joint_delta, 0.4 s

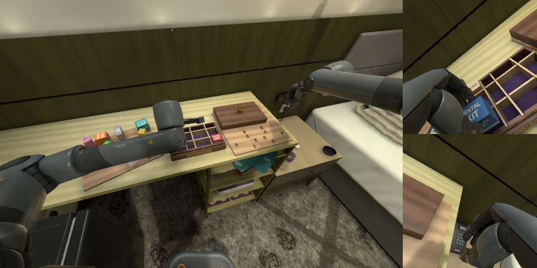R joints 86 72 -99 72 96 -38 21, 729 -419 141, -1 1 -100, 100 0 -1, 13, tips 17 32 124, 25 62 125, 6 62 124, -13 40 66. L joints 47 51 -57 126 30 -97 89, 538 105 115, 0 -1 -100, -96 -29 0, 34, tips 17 -19 123, 26 -69 125, 6 -69 125, -13 -42 57. Torso joints 666. Base. Camera 130 1 561, 69 1 -73, 2 -100 0

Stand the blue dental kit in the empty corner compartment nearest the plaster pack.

R499499501497502500498499t500500500i500500500m500500500r500500500 L475499484491466530513485t501492499i500504499m500504499r500501500 B500500500
